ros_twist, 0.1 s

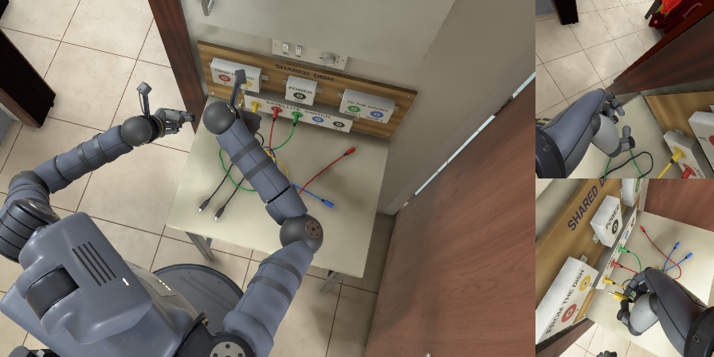R 585 109 192, 27 60 -76, 34 -79 -50, 0, tips 18 37 105, 19 57 108, 6 44 63, -10 43 56, -22 42 51. L 541 240 107, 67 -55 -49, -12 -74 66, 11, tips 17 -29 107, 17 -65 108, 7 -43 74, -10 -40 66, -21 -39 59. Base. Camera 150 -266 1368, 26 17 -95, 54 -84 0

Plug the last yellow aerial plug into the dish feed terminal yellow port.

right_twist: {linear: {x: 0.079, y: 0.031, z: 0.001}, angular: {x: 0.01, y: 0.14, z: -0.49}}
right_gripper: {position: 0.001}
right_thumb: {thumb_x: 0.000, thumb_y: 0.000, thumb_z: 0.000}
right_index: {index_x: 0.000, index_y: 0.000, index_z: 0.000}
right_middle: {middle_x: 0.000, middle_y: 0.000, middle_z: 0.000}
right_ring: {ring_x: 0.000, ring_y: 0.000, ring_z: 0.000}
right_little: {little_x: 0.000, little_y: 0.000, little_z: 0.000}
left_twist: {linear: {x: 0.003, y: 0.000, z: -0.004}, angular: {x: 0.00, y: 0.00, z: 0.00}}
left_gripper: {position: 0.010}
left_thumb: {thumb_x: 0.000, thumb_y: 0.000, thumb_z: 0.000}
left_index: {index_x: 0.000, index_y: 0.000, index_z: 0.000}
left_middle: {middle_x: 0.000, middle_y: 0.000, middle_z: 0.000}
left_ring: {ring_x: 0.000, ring_y: 0.000, ring_z: 0.000}
left_little: {little_x: 0.000, little_y: 0.000, little_z: 0.000}
cmd_vel: {linear: {x: 0.000, y: 0.000}, angular: {z: 0.00}}
